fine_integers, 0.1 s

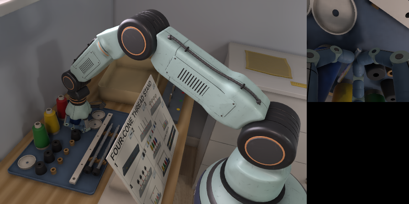R 579 -182 24, 5 -3 -100, -3 100 -3, 3, tips 0 -15 132, 7 4 132, -5 4 133. Base. Camera 185 462 751, 13 -78 -61, -96 -24 10
57856,-18162,2449,-450,30891,-489,350,0,-1481,13236,679,371,13226,-540,397,13289,0,0,0

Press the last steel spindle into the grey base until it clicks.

57848,-18161,2617,-451,30899,-485,0,0,-1228,13097,347,201,12953,-138,81,12958,2,8,1
